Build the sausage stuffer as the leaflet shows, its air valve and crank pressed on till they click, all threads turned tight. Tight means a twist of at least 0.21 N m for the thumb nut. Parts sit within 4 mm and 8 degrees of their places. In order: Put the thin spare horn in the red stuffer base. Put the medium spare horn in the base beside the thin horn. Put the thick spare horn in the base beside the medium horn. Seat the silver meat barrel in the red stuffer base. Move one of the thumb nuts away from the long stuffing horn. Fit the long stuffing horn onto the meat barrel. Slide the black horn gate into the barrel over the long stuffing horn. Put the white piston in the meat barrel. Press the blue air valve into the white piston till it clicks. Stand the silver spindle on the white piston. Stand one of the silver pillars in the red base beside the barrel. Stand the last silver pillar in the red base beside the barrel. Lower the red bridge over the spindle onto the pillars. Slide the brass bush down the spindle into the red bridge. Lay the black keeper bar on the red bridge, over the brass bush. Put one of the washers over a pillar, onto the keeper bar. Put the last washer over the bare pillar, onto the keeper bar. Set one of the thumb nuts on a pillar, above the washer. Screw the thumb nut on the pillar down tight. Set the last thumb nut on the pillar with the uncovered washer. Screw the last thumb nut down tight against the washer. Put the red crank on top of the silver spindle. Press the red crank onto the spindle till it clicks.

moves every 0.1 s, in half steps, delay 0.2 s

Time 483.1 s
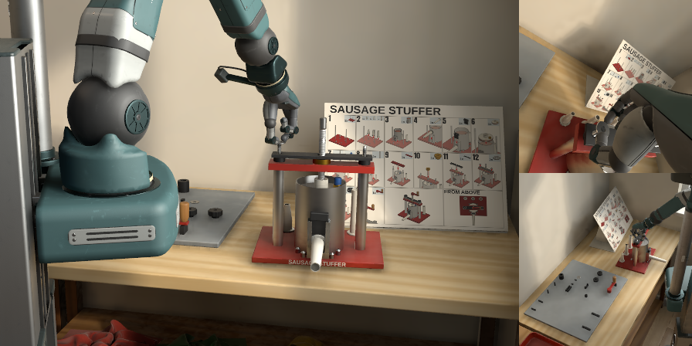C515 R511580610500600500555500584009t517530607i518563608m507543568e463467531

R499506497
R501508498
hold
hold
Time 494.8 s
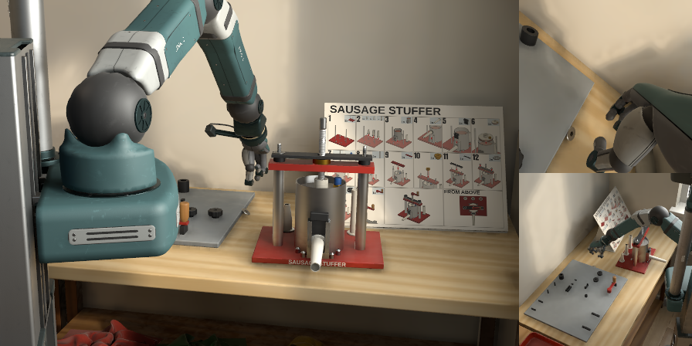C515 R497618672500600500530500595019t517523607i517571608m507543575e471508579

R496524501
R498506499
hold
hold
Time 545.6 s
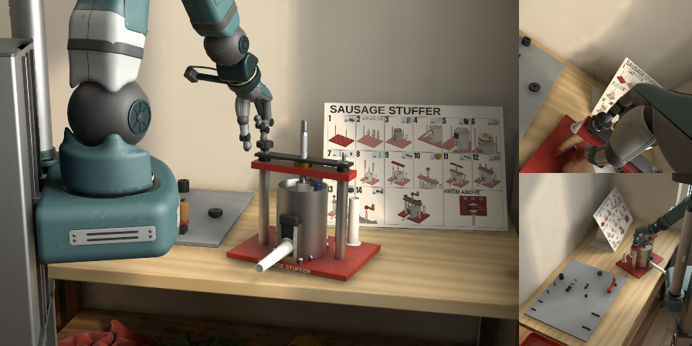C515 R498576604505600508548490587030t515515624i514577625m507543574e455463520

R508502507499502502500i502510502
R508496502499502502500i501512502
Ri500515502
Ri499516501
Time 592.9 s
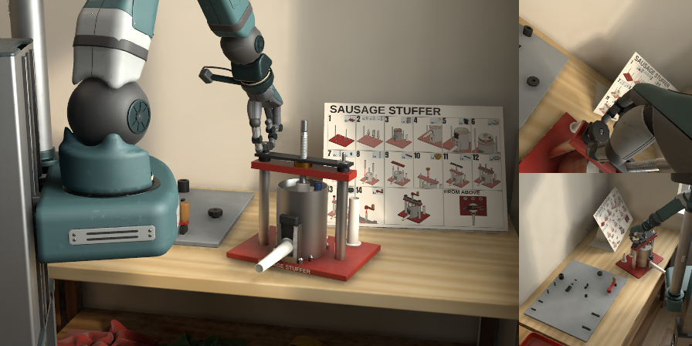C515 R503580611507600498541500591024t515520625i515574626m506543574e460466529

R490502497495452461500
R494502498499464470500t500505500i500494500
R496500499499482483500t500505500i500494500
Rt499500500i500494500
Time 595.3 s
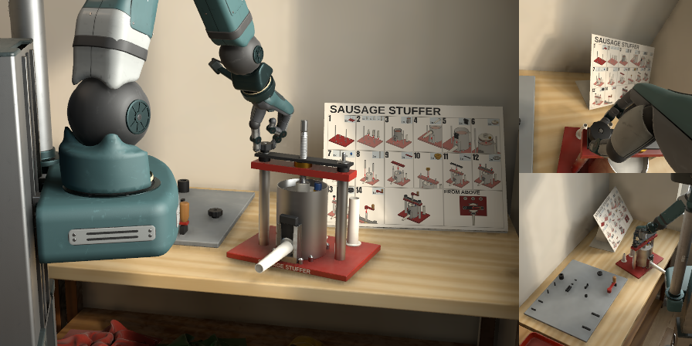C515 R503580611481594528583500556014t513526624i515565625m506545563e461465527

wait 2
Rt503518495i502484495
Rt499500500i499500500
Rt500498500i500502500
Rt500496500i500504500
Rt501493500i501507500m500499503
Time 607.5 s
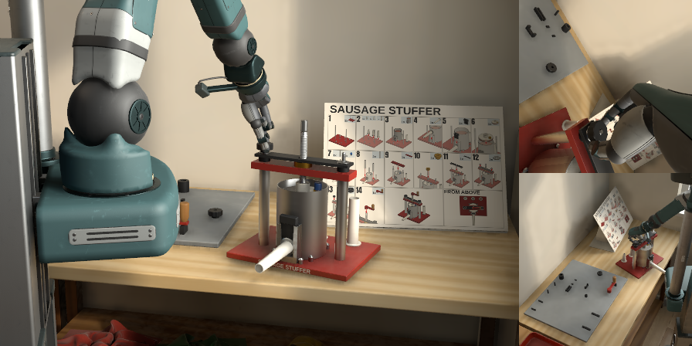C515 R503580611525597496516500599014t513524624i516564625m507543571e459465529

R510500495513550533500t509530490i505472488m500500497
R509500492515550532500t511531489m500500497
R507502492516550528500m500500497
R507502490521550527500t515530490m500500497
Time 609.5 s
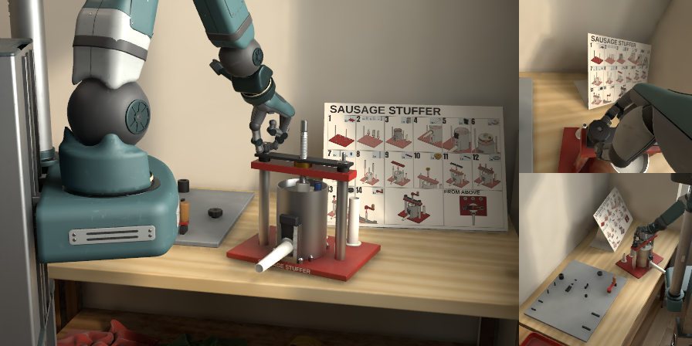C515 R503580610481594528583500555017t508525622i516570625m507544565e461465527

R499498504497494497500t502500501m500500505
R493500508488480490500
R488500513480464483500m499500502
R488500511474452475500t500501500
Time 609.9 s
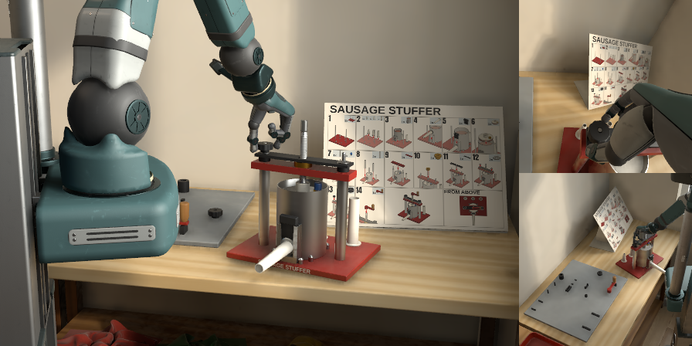C515 R503580611482595526582500558025t515519624i516573625m507543573e461465528

R492500506474444469500
R493500502475442467500
R493500502479442466500
R491500501482442463500
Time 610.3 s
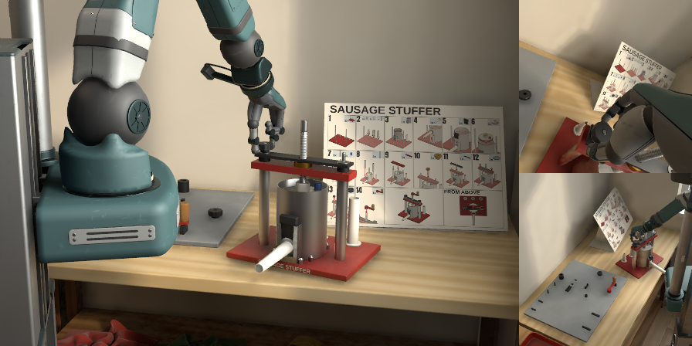C515 R502580611492599507562499579024t515520624i516573625m506543574e461466529

R491502501487442460500
R492502500490444457500
R492502498493450460500t500505500i499496500
R492502498498460466500
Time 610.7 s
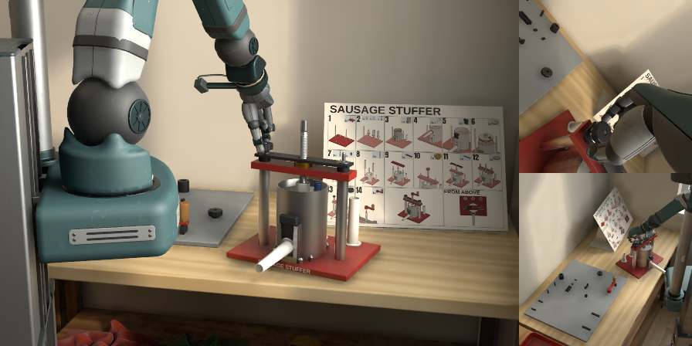C515 R502580611522598496520500598023t515520624i516574625m506543574e460466529

R494502498501474477500t500505500
Rt500505500i500495500
Rt500499500
R500500500500500500500t500499500i500495500
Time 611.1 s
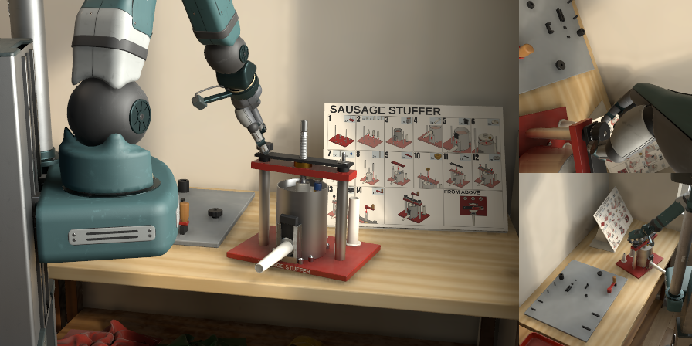C515 R501581611542591502495500600018t515524625i515570625m506543574e459465529

R502500501499504504500t500502500i500499500
R502500501498512512500t501513497i501491497m500500499
R504498501500522521500t501518496i502485496m501500497
R506498502502532528500t501516496
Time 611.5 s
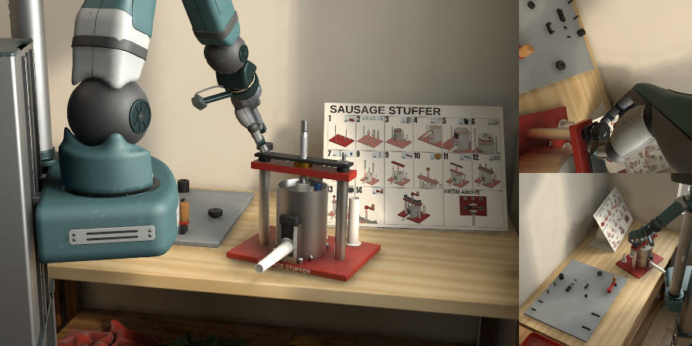C515 R501581611541591501496500600017t515524625i515568626m506543574e459465529

R506496502505538531500t502516496i502485496m500500497
R506498502505542531500t503518495i502484495m500500497
R506498500508542530500t505522494i502481494m500500497
R507498498510544530500t507525492i503479492m500500497
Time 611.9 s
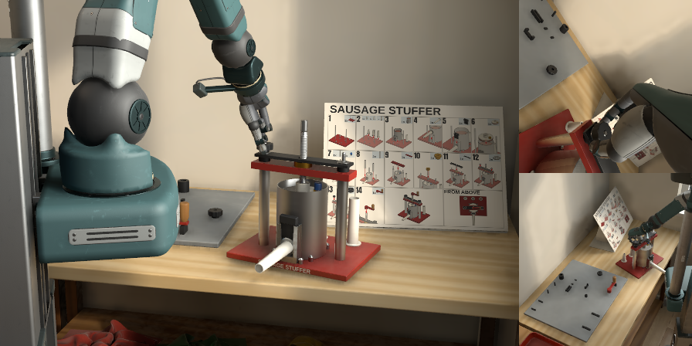C515 R501581611522597496519500598014t512525624i516566625m506543571e459466529

R509496499513544527500t510528491i504476491m500500497
R509498497513544527500t512531489i505474490m500500497
R508498496515544526500t514533488i504473489m500500497
R508498496518542524500i499473488
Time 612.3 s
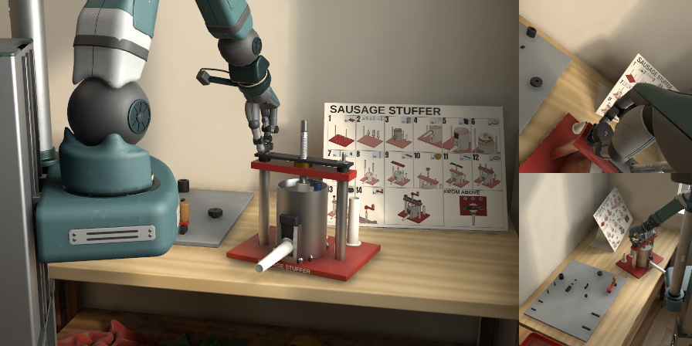C515 R501580612501600500548500588013t508526624i518564625m507543567e460466530

R505498497517538520500t516532488m500501498
R506498494516532517500
R508498496511522512500t520532487
Rt512531488i499472487m500501499
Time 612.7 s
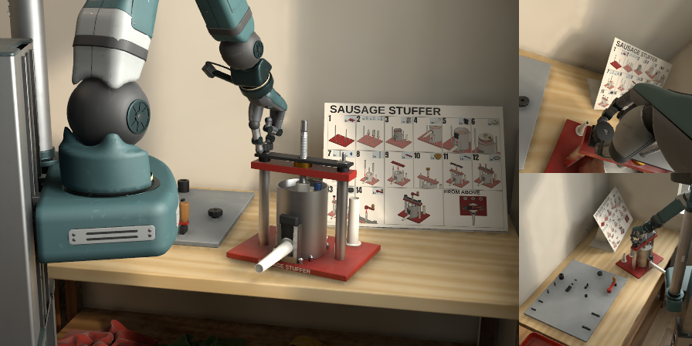C515 R502580611486598513570500571011t510528624i521564625m507544564e461466529

hold
R505498497t505527489
Rt497522491i503473487
Rt496509497i501487495
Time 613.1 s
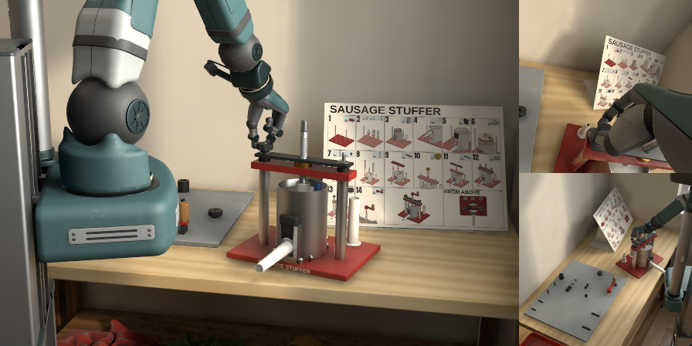C515 R501581613484597518575500567000t527539621i518560624m507545563e461466529

R504498487t498493503i501502501
Rt499483505i501506501
R498498485500500500500t499481506i501507501
Rt493471507i500513501m500499503
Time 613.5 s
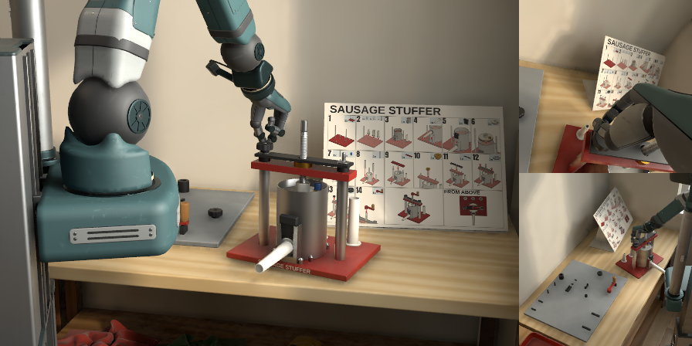C515 R503580613484597518575500566000t528551617i518559624m507545563e461466529

Rt489465507i499516501m500499506
Rt483463505i498511501
Rt482471500i498504500m500500506
Rt492496500m500500506
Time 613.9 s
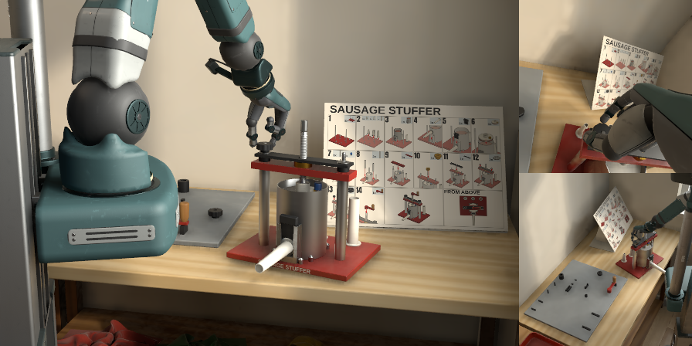C515 R502580611484597518575500566022t524522624i517575625m507544567e461465528

Rt499508501
Rt503512501i499500500
Rm500500501
hold
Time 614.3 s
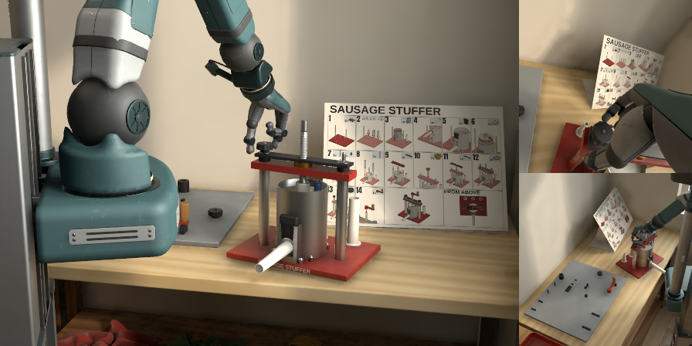C515 R502580611484597518575500566032t513512624i516576625m507544573e461465528

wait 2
Rm500500501
hold
R500500500
hold
R500488500
R500466500
R504438495t500505500i500495500
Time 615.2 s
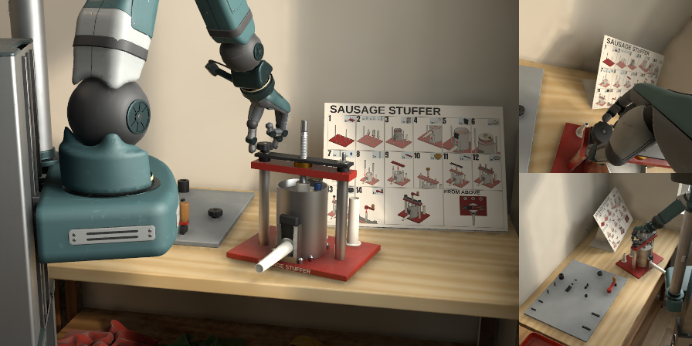C515 R502580611484597518575500566027t515517624i515576625m507544574e461465528

R510414488500502500500
R525410474500508500500i500495500
R544422453498514499500t500504500i500495500
R561446433498520499500t500504500i500495500
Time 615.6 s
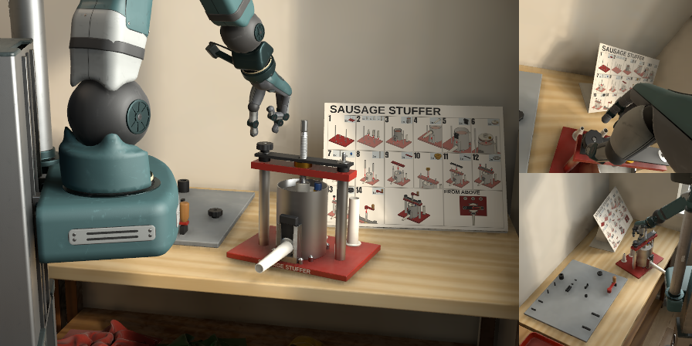C515 R503569610484597518575500566023t515520624i515573625m507544575e456463521

R567472418498524499500t500504500i500495500
R568494408498526499500t500504500i500495500
R566502401498528499500t500504500i500495500
R563514398498528499500t499505500i500494500
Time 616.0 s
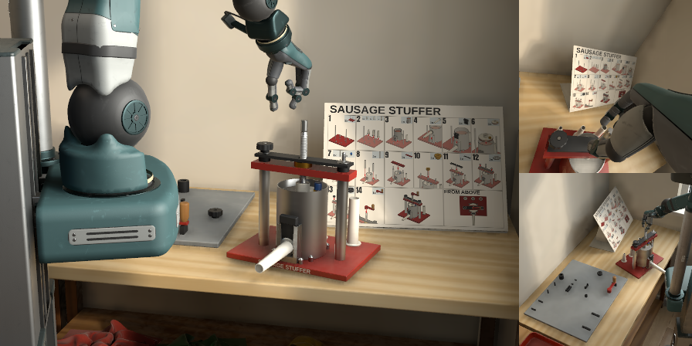C515 R512557601487597519582500557016t515524624i515568625m507544575e451462510

R555532398498528499500t500505500i501494500
R545558409498524499500t500505500i501494500
R533584428498518499500t500505500i501494500
R524604451496510499500t500505500i501494500
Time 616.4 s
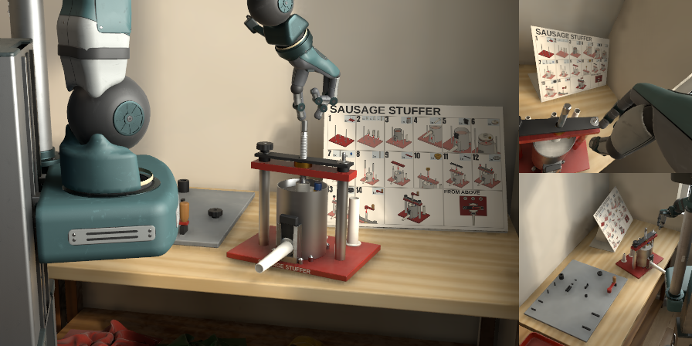C515 R525560580491597522592500539007t515530625i515561626m507544575e447461506

R513614471t500505500i501494500
R507616483499502497500t500505500i500495500
R505614491t500505500i500496499
R501616496t500505500
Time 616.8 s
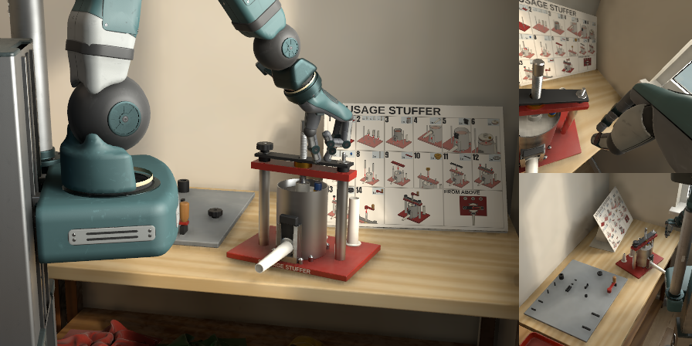C515 R529579570493598521595501531000t515536625i517554626m507544575e458462513

R501616498t500503499i501497499
R501616498498498499500t501511496i502489496m500500498
R501614498t500504498i501494498m500500497
R501602498m500500497
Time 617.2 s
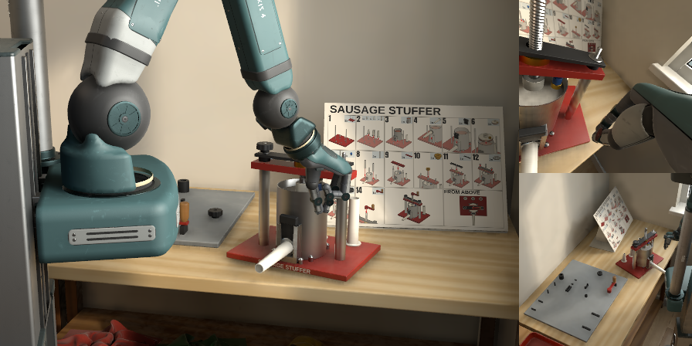C515 R529599569493598521595500530000t515539625i517552626m507544575e479470527

R498580499m500500497
R500550500i500496499m500500497
R499524497t500504499m500500497
R501506498i501496499
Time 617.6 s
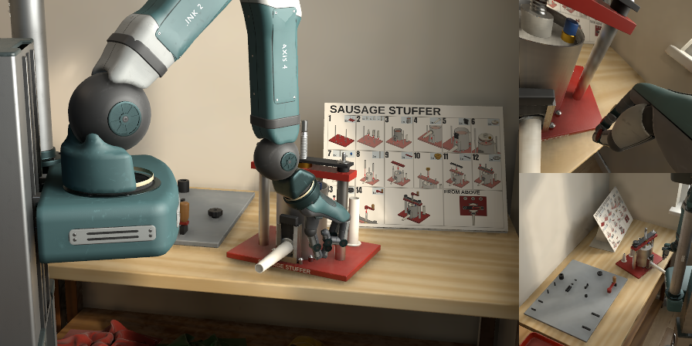C515 R530623569493598520595500531000t515539624i517550625m507544571e496485539

Rt500503499
Ri501497499
R502510501
R501528503
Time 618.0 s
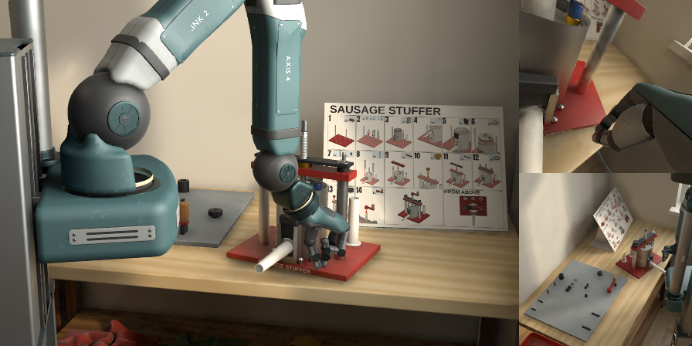C515 R530626569493598520595500531000t515539624i517550625m507544568e499488540

R504536508500498500500i500499500
R508530515i500501500m500500501
R513518519500498500500i500499500m500500502
R517508520500498500500t500505499m500500501
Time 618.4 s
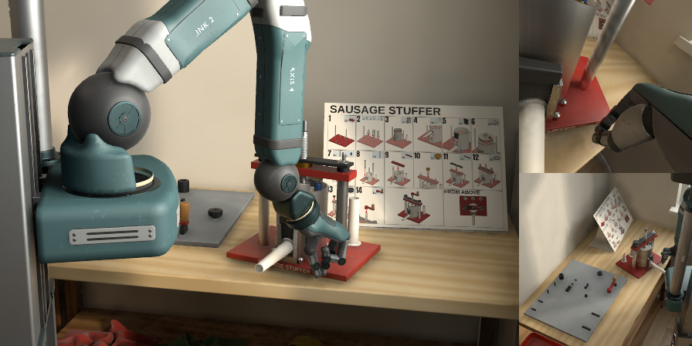C515 R530631570493598520595500532000t515538624i517550625m507544568e502492543

R525502522
R532500527m500500499
R539498531t501508497
R543498536t501507498i499510503m500500501
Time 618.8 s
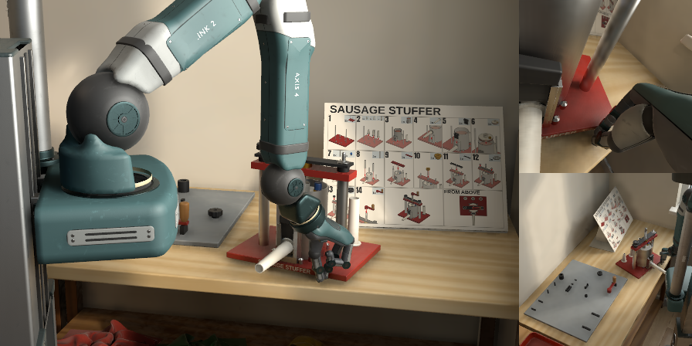C515 R532633571492598519595501533000t514534626i518543623m507544570e503495544

R544498539m500500502
R546498541t502516495i499510503
R547498544t503520495i500509504m500500497
R549498544t504528491i501504502m500500497
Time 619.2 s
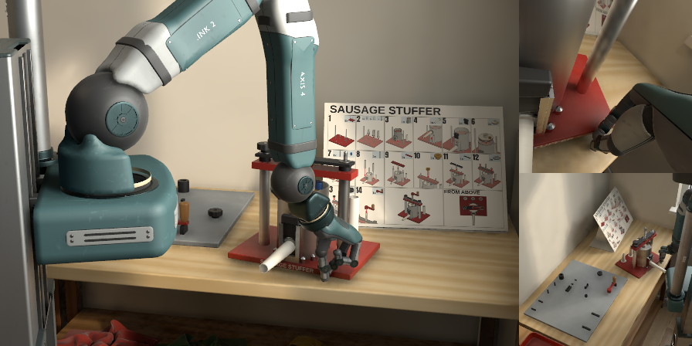C515 R536633574491598518594502533000t512529626i520535618m507544570e503495544

R552498543t506535486i502498498m500500497
R541506529t511535487i503497499m500500497
R546502529t515537488m500500497
R546500535503500497500t519538488m500500497
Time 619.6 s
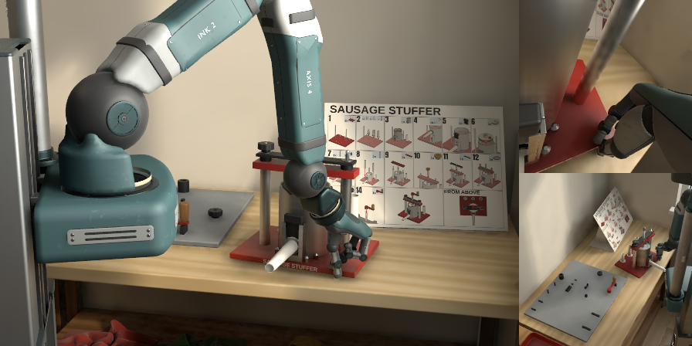C515 R542633580491598518594502533000t499529624i520530613m507544568e504496545

R541494531t520539488i500501502m500501497
R532484518504502495500
R526470510t522541488
R519454508i500499500
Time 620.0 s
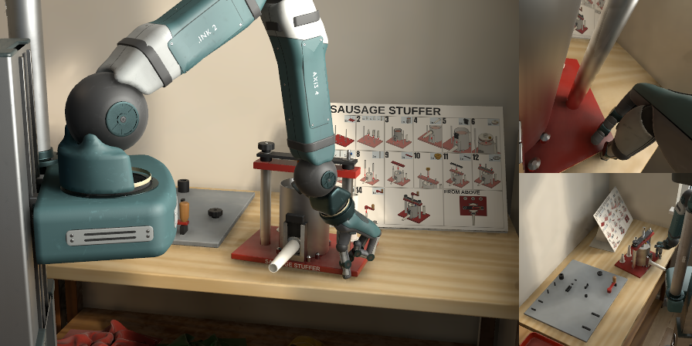C515 R546633582491598518594502533000t495527623i521527613m507544564e505497546

R515454513t521536489
R504480508500500500500t511516493i501500500
R500494500t508501501i498507504m500499501
Rm500499502
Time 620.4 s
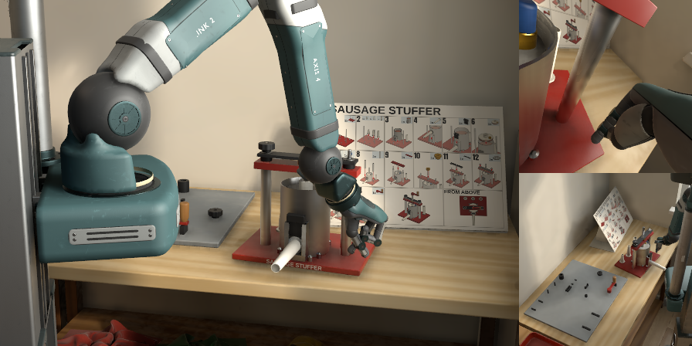C515 R549626583493598520595500532000t508554618i521530616m507545563e502493543

Rt510512496i501496498
R500486500t508498502i499509505m500499500
R500460500t507492504i498515507m500500498
R501428498498498499500t506489504i498518508m500500499
